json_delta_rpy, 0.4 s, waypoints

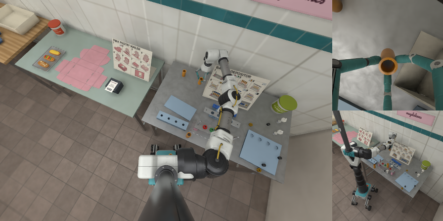R 724 -320 105, 1 0 -100, -46 -89 0, 29, tips 0 -20 198, 19 11 199, -18 10 199. Base. Head 0 69. Camera 39 -9 1095, 36 0 -93, 0 -100 0

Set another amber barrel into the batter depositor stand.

{"arm": {"position": {"x": -2.1, "y": 0.7, "z": 113.5}, "rotation": {"roll": -0.3, "pitch": 0.3, "yaw": -0.3}, "grip": 0.08, "thumb": {"thumb_x": 0.0, "thumb_y": 13.5, "thumb_z": -4.0}, "index": {"index_x": -21.0, "index_y": -12.1, "index_z": -8.0}, "middle": {"middle_x": 19.0, "middle_y": -11.0, "middle_z": -7.0}}, "base": {"forward": 0.2, "left": 0.6, "turn_left": 0.0}}
